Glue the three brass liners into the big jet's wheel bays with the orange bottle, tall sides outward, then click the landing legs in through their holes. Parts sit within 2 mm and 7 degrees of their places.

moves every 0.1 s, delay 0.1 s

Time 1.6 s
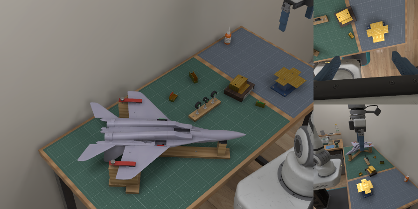C546 R609703540500600501582500557110e614640446

hold
R499502502500502502500
R496506506499505504500
R493513512497511509500
R489520519496518514500
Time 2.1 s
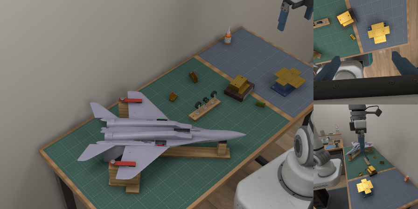C546 R608705541496600500585504553110e614640447

R486525525494525518500
R484529530493529521460
R483531534491532522460
R483531535489533523460
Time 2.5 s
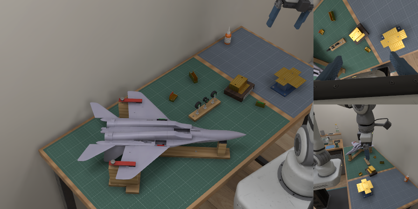C546 R603715552470595497593530520097e615641460

R483529534488533523460
R483529535487532522461
R484529535486532521500
R484529536484532521500
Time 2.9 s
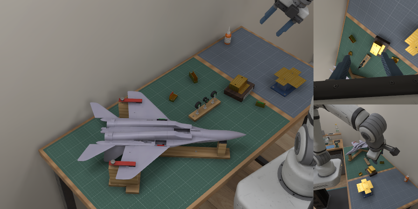C546 R596727566442581502578556472061e618645476

R485529536483532521500
R486529536482532521500
R486529537481531520500
R487529537481531520500
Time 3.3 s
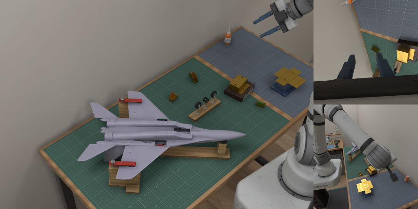C546 R591739580424563514538561431044e622652491

R487530538480530520500
R487531538479530520500
R487532539479530519500
R488532540479529519500
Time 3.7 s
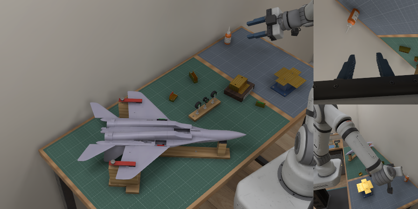C546 R586751595418548532489541410044e624661505

R489531537480527519500
R491528533482524517500
R493522525486519513500
R495515517490513509500
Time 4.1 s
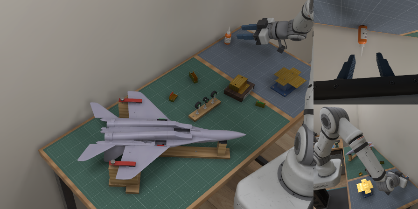C546 R582764610422539549451509414044e622671517

R497509510494508505500
hold
hold
hold
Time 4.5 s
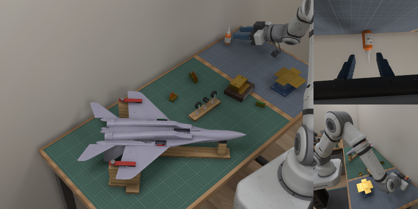C546 R581767613424538554442500418044e621675520

hold
R498503500
R495507501
R491512503
R487515505
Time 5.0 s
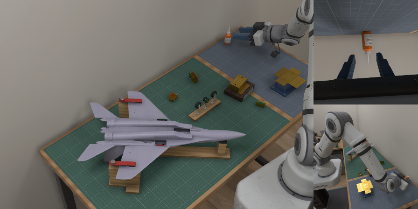C546 R580768613424538554442500418044e620675521

R486516507
R486514508
R487512508
R489509507
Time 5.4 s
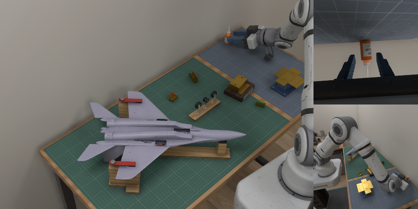C546 R575774616424538553442500418044e618680525

R491507506
R494504504
R497502502
hold
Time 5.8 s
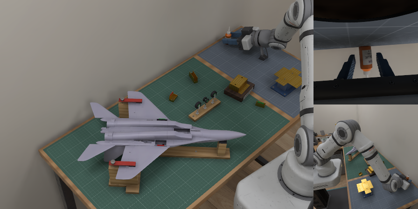C546 R571777618424538553442500418044e615683527

hold
R500500500501500500477
hold
hold
hold
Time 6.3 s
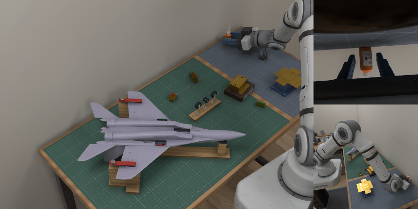C546 R571778619424537554442501418043e615684527

hold
hold
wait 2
R500497500
R500493500
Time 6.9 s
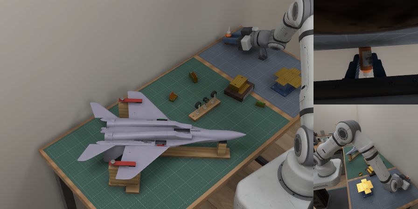C546 R571778618424537554442501418024e615684527

R500487498
R499482496500500498500
R495478490500500494500
R491475483501500489500
